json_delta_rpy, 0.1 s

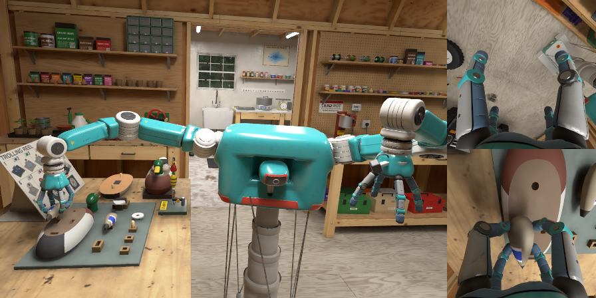R 349 -728 121, 1 0 -100, 53 85 1, 46, tips 0 -29 122, 30 0 122, 0 30 122, -29 0 122. L 509 248 300, 0 0 -100, 0 -100 0, 126, tips 0 73 123, 73 0 123, 0 -73 123, -73 0 123. Base. Camera 1195 -60 569, -97 -12 -23, -13 99 4

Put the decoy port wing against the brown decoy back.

{"right": {"position": {"x": -0.8, "y": 0.2, "z": -2.8}, "rotation": {"roll": -0.2, "pitch": 0.2, "yaw": -0.2}, "grip": 0.24, "thumb": {"thumb_x": 0.0, "thumb_y": 4.0, "thumb_z": -3.2}, "index": {"index_x": -5.6, "index_y": 0.0, "index_z": -5.3}, "middle": {"middle_x": 0.0, "middle_y": -4.8, "middle_z": -5.1}, "ring": {"ring_x": 5.3, "ring_y": 0.0, "ring_z": -5.1}}}
